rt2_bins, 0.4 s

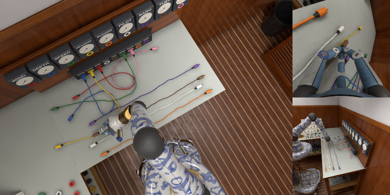R 479 227 890, 4 82 -57, 87 25 42, 0, tips 0 -7 148, 4 3 148, -7 5 149. Base. Camera 342 50 2018, 16 -9 -98, -50 -87 0

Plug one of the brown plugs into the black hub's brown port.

0 138 122 139 134 127 114 240 128 130 127 126 127 126 129 128 127 128 128 128
